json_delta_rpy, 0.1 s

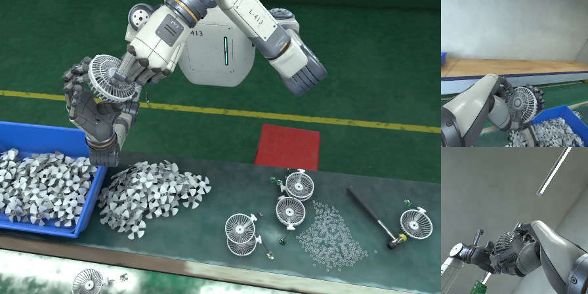R 433 -111 574, -14 74 65, 0 -66 75, 78, tips 15 4 125, 22 97 125, 4 97 125, -13 89 122, -28 91 108. L 428 -87 601, 14 -73 -67, -98 -3 -17, 28, tips 16 -17 114, 16 -78 118, 6 -44 72, -10 -40 64, -21 -39 59. Camera 797 164 1006, -50 -12 -86, -14 99 -5

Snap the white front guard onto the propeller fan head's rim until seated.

{"right": {"grip": 0.66}, "left": {"grip": 0.35, "thumb": {"thumb_x": -0.9, "thumb_y": 6.5, "thumb_z": -2.6}, "index": {"index_x": -0.5, "index_y": -5.5, "index_z": -2.1}, "middle": {"middle_x": 0.0, "middle_y": -0.3, "middle_z": 2.0}, "ring": {"ring_x": 0.0, "ring_y": 0.0, "ring_z": 2.4}, "little": {"little_x": -0.1, "little_y": -0.4, "little_z": 1.4}}}
